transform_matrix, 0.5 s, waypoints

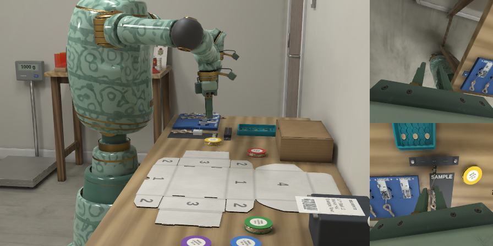R 384 -129 890, 5 -1 -100, 21 -98 2, 17. L 375 293 917, -1 -1 -100, 0 -100 1, 29. Base. Camera 517 -1730 1252, -13 96 -24, 99 13 0
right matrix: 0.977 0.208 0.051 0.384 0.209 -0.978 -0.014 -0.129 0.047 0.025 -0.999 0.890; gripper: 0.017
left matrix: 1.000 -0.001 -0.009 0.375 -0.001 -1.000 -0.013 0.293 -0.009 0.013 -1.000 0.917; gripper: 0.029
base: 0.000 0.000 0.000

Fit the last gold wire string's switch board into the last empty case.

right matrix: 0.967 0.242 0.081 0.312 0.243 -0.970 -0.004 -0.046 0.078 0.024 -0.997 0.869; gripper: 0.000
left matrix: 1.000 -0.001 -0.009 0.375 -0.001 -1.000 -0.014 0.293 -0.009 0.014 -1.000 0.917
